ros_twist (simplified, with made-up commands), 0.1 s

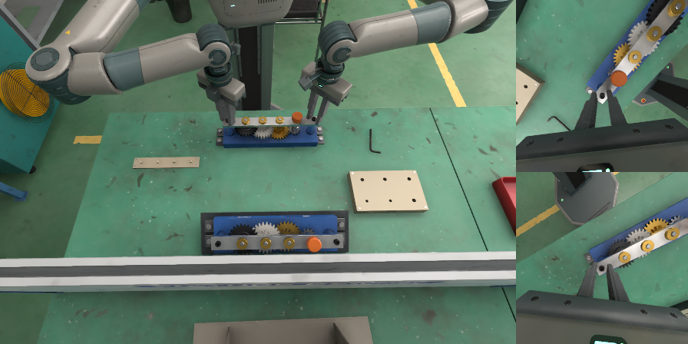R 423 -140 103, -1 0 -100, 71 70 -1, 23. L 468 132 103, 0 0 -100, -79 -61 0, 23. Base. Camera 933 -126 736, -44 7 -90, 18 98 -1

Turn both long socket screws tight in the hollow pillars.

right_twist: {linear: {x: 0.000, y: 0.000, z: 0.000}, angular: {x: 0.04, y: 0.00, z: 2.02}}
right_gripper: {position: 0.023}
left_twist: {linear: {x: -0.004, y: -0.002, z: 0.000}, angular: {x: 0.01, y: 0.00, z: 2.02}}
left_gripper: {position: 0.023}
cmd_vel: {linear: {x: 0.000, y: 0.000}, angular: {z: 0.00}}
